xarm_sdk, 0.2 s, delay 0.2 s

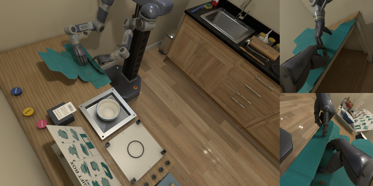R 445 -34 796, 1 1 -100, 1 100 1, 81, tips 15 -2 124, 21 94 125, 5 94 124, -12 95 122, -28 96 107. L 351 76 801, 27 -19 -94, -76 56 -33, 0, tips 33 -78 94, 29 -113 120, 6 -40 64, -10 -38 59, -22 -38 54. Base. Camera 866 847 1814, -49 -30 -82, -74 64 21
right.set_servo_cartesian([445.3, -34.1, 795.9, 179.5, 0.7, 179.6])
right.set_gripper_position(720)
right.move_thumb(14.9, -2.5, 123.7)
right.move_index(20.5, 94.1, 125.1)
right.move_middle(4.5, 93.7, 124.2)
right.move_ring(-12.4, 94.8, 121.6)
right.move_little(-27.9, 95.7, 106.7)
left.set_servo_cartesian([351.4, 75.5, 800.5, -160.9, 0.1, -125.9])
left.set_gripper_position(0)
left.move_thumb(33.1, -78.3, 94.2)
left.move_index(29.4, -113.5, 120.0)
left.move_middle(5.8, -40.0, 64.2)
left.move_ring(-9.6, -37.8, 59.1)
left.move_little(-22.0, -37.9, 54.3)
base.move(0.0, 0.0, 0.0)

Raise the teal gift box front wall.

right.set_servo_cartesian([444.5, -35.9, 782.4, 180.1, -0.1, 179.5])
right.set_gripper_position(688)
right.move_thumb(15.1, 1.1, 124.4)
right.move_index(20.7, 93.1, 125.8)
right.move_middle(3.8, 92.8, 125.3)
right.move_ring(-12.4, 94.6, 121.7)
right.move_little(-27.9, 95.6, 106.8)
left.set_servo_cartesian([313.1, 97.5, 813.4, -152.7, 0.1, -125.8])
left.move_thumb(32.6, -78.0, 94.9)
left.move_index(26.7, -113.3, 119.6)
left.move_middle(5.8, -40.0, 64.1)
left.move_ring(-9.6, -37.8, 58.9)
left.move_little(-21.8, -37.9, 54.3)
